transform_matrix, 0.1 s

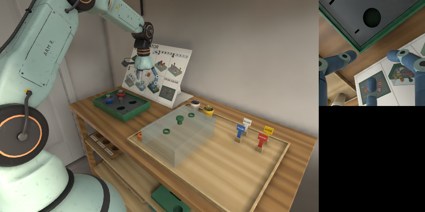R 185 -553 115, 0 2 -100, 43 -90 -1, 57, tips 0 -37 146, 32 19 146, -32 18 146. Base. Camera -474 -19 474, 63 -60 -49, -70 -72 -3
matrix: 0.901 0.433 0.004 0.185 0.433 -0.901 0.015 -0.553 0.010 -0.012 -1.000 0.115; gripper: 0.057; thumb: 0.000 -0.037 0.146; index: 0.032 0.019 0.146; middle: -0.032 0.018 0.146
base: 0.000 0.000 0.000

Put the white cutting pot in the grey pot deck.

matrix: 0.894 0.449 -0.001 0.139 0.449 -0.893 0.014 -0.577 0.005 -0.012 -1.000 0.115
